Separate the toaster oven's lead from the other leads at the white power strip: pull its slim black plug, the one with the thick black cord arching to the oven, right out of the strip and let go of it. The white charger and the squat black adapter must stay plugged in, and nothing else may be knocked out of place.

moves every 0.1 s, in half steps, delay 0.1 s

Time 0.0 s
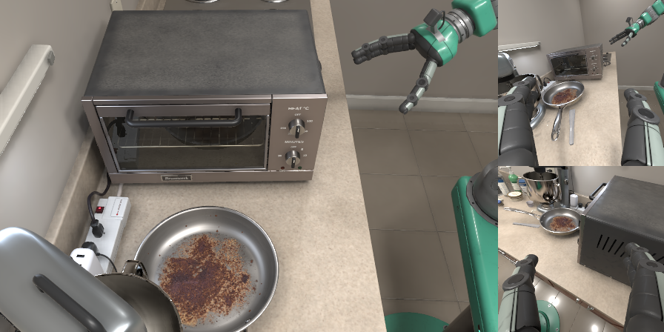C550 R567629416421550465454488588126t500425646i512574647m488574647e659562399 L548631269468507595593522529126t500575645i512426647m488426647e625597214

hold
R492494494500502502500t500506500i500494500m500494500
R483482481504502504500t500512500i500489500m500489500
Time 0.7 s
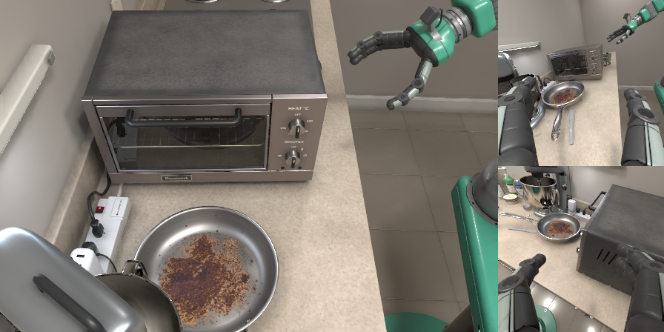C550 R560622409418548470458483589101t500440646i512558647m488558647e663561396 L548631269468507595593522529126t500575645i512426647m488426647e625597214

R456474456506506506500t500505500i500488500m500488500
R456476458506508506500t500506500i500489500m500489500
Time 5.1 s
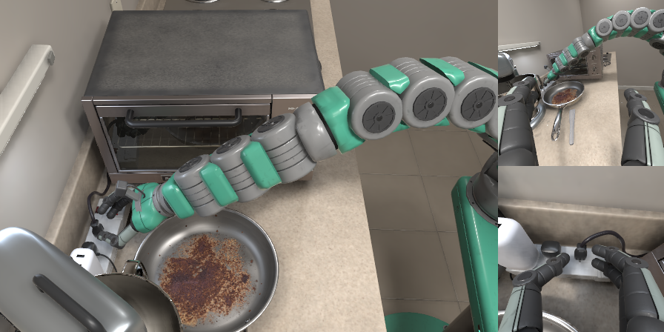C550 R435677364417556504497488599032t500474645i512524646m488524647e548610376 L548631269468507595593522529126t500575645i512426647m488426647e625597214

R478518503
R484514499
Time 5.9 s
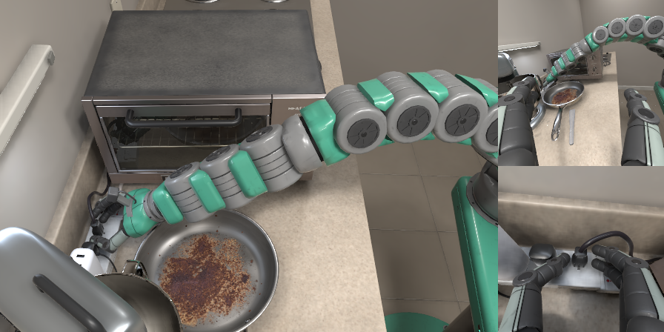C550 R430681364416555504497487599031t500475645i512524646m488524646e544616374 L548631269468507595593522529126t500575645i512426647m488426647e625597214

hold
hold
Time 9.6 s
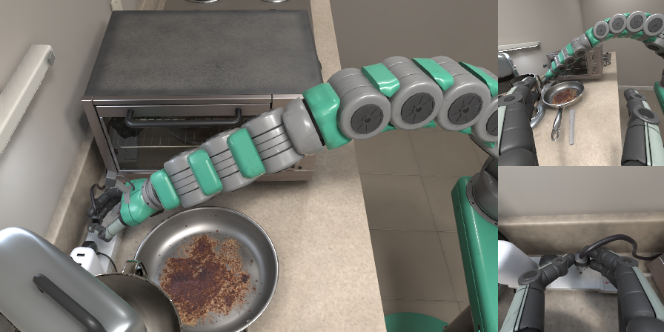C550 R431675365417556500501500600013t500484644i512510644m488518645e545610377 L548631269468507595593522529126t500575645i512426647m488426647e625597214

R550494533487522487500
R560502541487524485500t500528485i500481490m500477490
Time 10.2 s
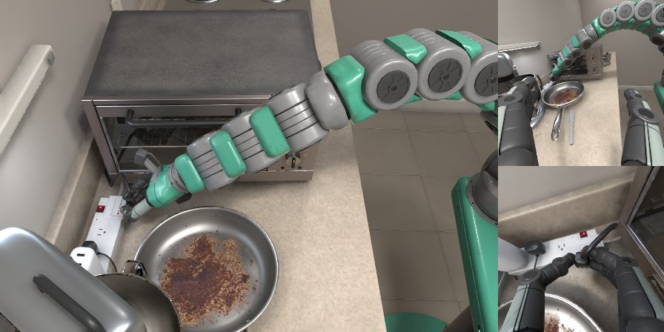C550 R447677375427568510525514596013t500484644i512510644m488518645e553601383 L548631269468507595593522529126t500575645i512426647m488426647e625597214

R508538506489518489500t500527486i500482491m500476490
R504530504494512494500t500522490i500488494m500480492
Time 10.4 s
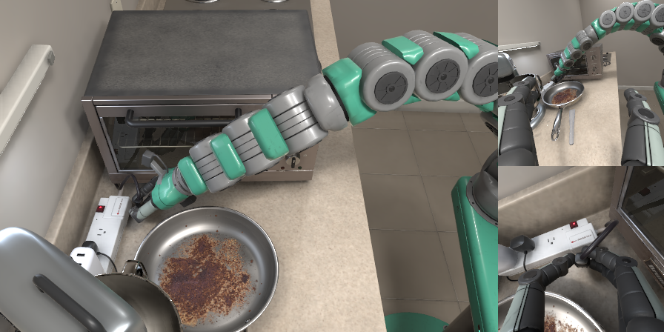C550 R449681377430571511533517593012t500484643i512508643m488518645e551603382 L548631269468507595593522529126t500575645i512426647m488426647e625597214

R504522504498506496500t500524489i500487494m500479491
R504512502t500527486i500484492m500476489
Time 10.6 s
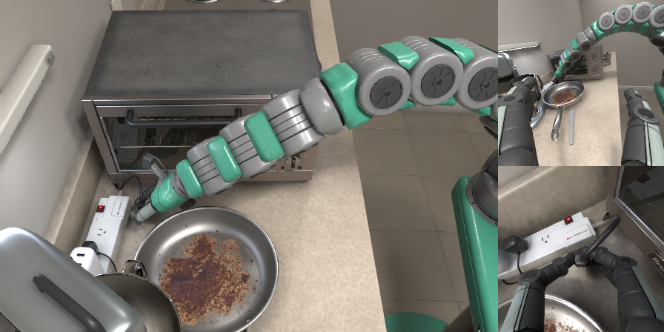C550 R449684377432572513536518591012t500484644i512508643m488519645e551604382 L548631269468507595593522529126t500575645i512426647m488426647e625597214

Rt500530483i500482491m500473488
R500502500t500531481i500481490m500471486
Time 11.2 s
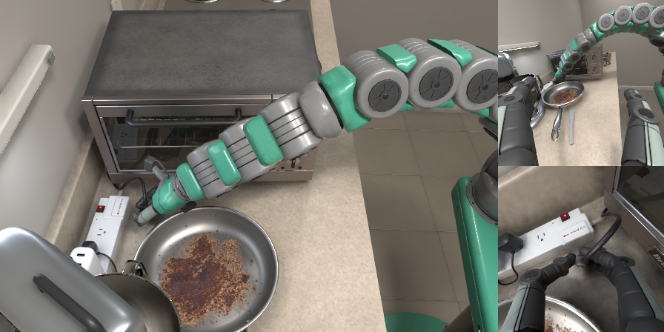C550 R449685377432573513537518591009t500485643i512505642m488519645e551604382 L548631269468507595593522529126t500575645i512426647m488426647e625597214

Rt500499500i500501500m500501500
Rt500499500i500502500
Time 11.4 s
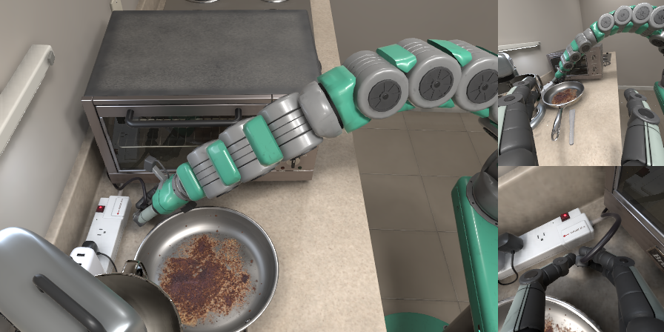C550 R449685377432573513537518591010t500485644i512505643m488520645e551604382 L548631269468507595593522529126t500575645i512426647m488426647e625597214

Rt500498499i500503500m500501499
Rt500498499i500504500m500501499
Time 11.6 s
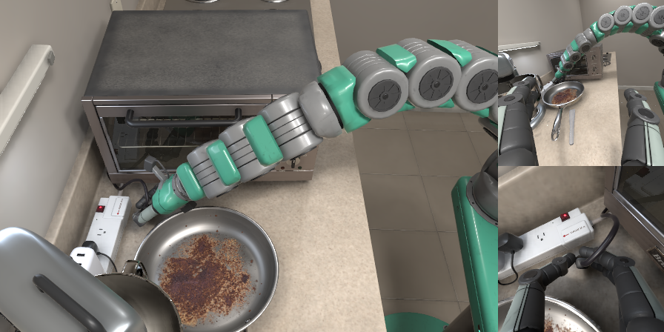C550 R449685377432573513537518591014t500483644i512506642m488522646e551605382 L548631269468507595593522529126t500575645i512426647m488426647e625597214

Rt500494500i500510502m500504500
Rt500491501i500516503m500507501
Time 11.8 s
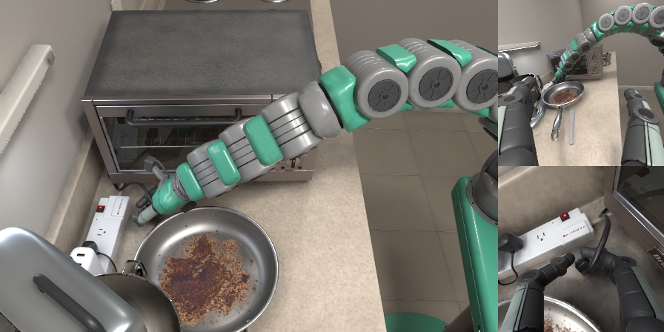C550 R449685377433573513537518591015t500482643i512507643m488522645e551605382 L548631269468507595593522529126t500575645i512426647m488426647e625597214

Rt500492502i500516503m500505501
Ri500512502m500502501
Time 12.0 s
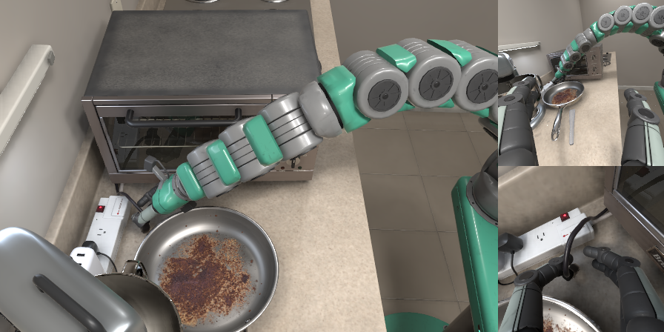C550 R449685377433573513537518591028t500476644i512517645m488526646e551604382 L548631269468507595593522529126t500575645i512426647m488426647e625597214

R502498500t500496501i500508501m500501500
R508486498t500492501i500510501m500506501
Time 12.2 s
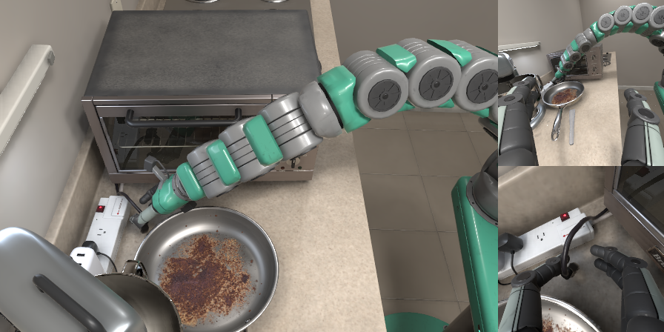C550 R449685377433573513537518591035t500474645i512524646m488528646e551604382 L548631269468507595593522529126t500575645i512426647m488426647e625597214

R518470497t500486500i500514500m500512500
R528452491502498502500t500483500i500518500m500516500
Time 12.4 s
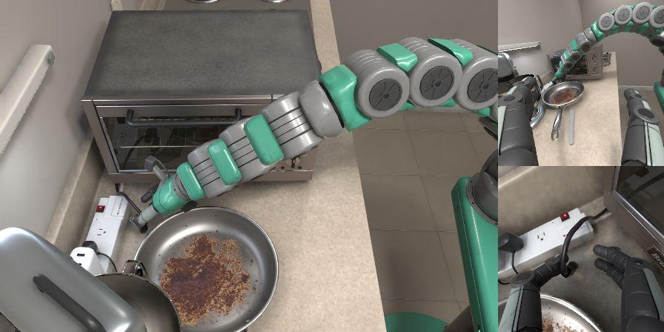C550 R450683377433573513537518591043t500470646i512529646m488530647e552602382 L548631269468507595593522529126t500575645i512426647m488426647e625597214

R537438488502498504500t500484500i500517500m500516500
R547424476504498504500
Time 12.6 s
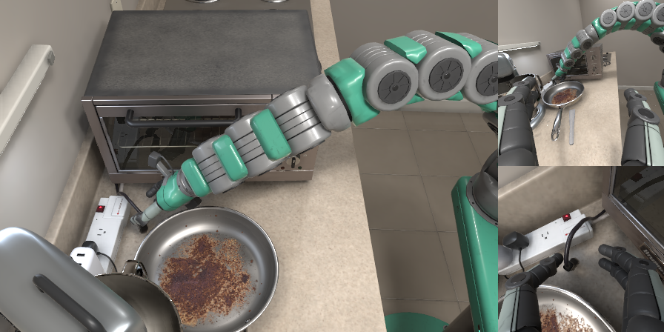C550 R454678376432572513536518592063t500459646i512539646m488540647e557597382 L548631269469507595593522529126t500575645i512426647m488426647e625597214

R554420465504498504500
R552424460504498504500
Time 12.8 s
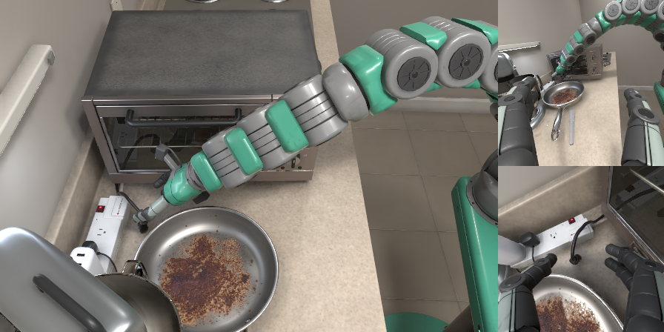C550 R459670373430571513535517592077t500452646i512547646m488547647e563590381 L548631269469507595593522529126t500575645i512426647m488426647e625597214

R544430464504498506500
R536448470504498504500
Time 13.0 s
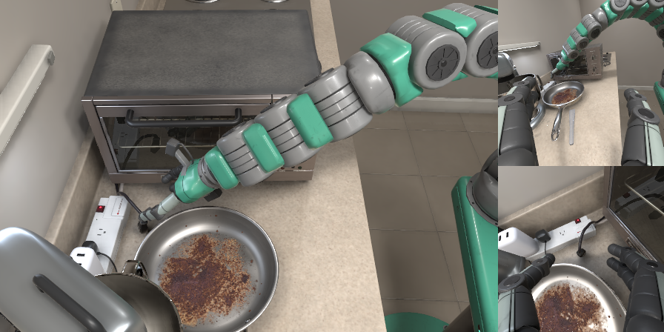C550 R463664370429569513534517592079t500452646i512547646m488548647e566587380 L548631269469507595593522529126t500575645i512426647m488426647e625597214

R529460477504500502500
R517480487502500500500
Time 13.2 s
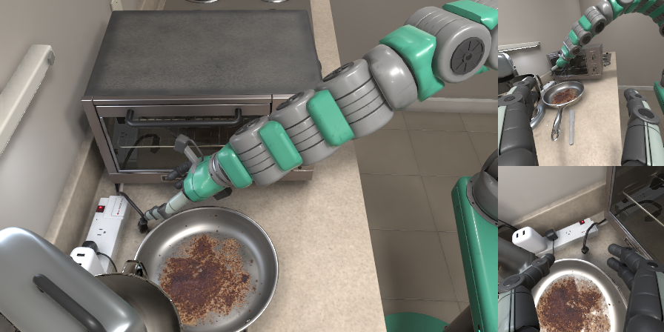C550 R467657366427567514533516593079t500451646i512548646m488548647e572582377 L548631269469507595593522529126t500575645i512426647m488426647e625597214

hold
hold
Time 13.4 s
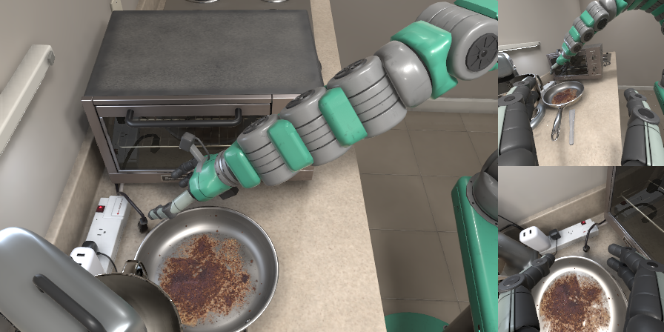C550 R469655365427567515533516593079t500451646i512548646m488548647e573581377 L548631269468507595593522529126t500575645i512426647m488426647e625597214

hold
hold
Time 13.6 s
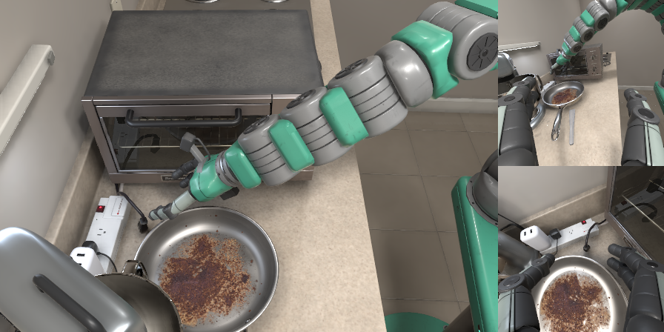C550 R469656365427567515533516593079t500451646i512548646m488548647e573582377 L548631269468507595593522529126t500575645i512426647m488426647e625597214

hold
hold
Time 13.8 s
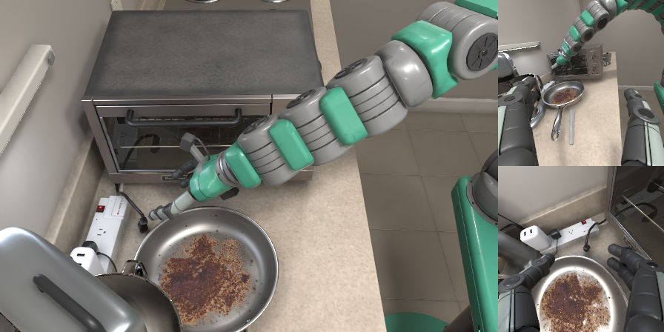C550 R469656365427567515533516593079t500451646i512548646m488548647e572582377 L548631269468507595593522529126t500575645i512426647m488426647e625597214

hold
hold
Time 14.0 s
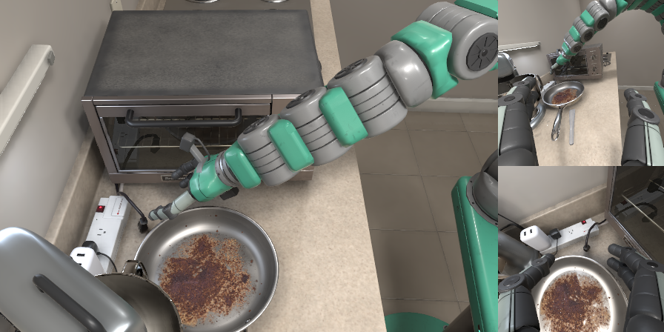C550 R469656365427567514533516593079t500451646i512548646m488548647e572582377 L548631269468507595593522529126t500575645i512426647m488426647e625597214

hold
hold
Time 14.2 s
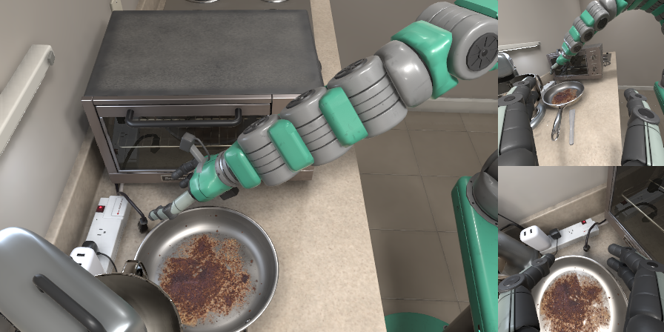C550 R469656365427567514533516593079t500451646i512548646m488548647e572582377 L548631269468507595593522529126t500575645i512426647m488426647e625597214

done
